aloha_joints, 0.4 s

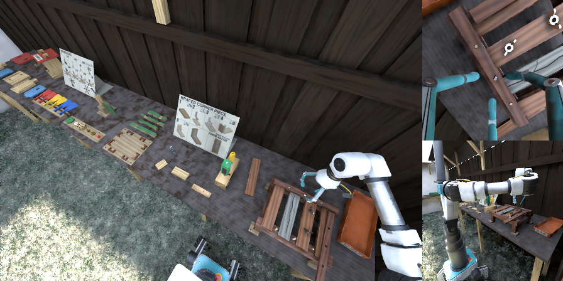R joints 102 47 -79 80 -90 104 93, 618 -245 179, 0 0 -100, -50 86 0, 57, tips 0 -35 199, 31 17 200, -30 17 199. Torso joints 246. Base. Camera 159 28 988, 49 29 -82, 50 -87 -1
[1.775, 0.819, -1.383, 1.404, -1.569, 1.808, 1.632, 0.33, 0.000, -0.035, 0.199, 0.031, 0.017, 0.200, -0.030, 0.017, 0.199, 0.246, 0.000, 0.000, 0.000]

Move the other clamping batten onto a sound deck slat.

[1.727, 0.830, -1.394, 1.424, -1.590, 1.758, 1.636, 0.33, 0.000, -0.035, 0.199, 0.031, 0.018, 0.200, -0.031, 0.017, 0.199, 0.246, 0.000, 0.000, 0.000]
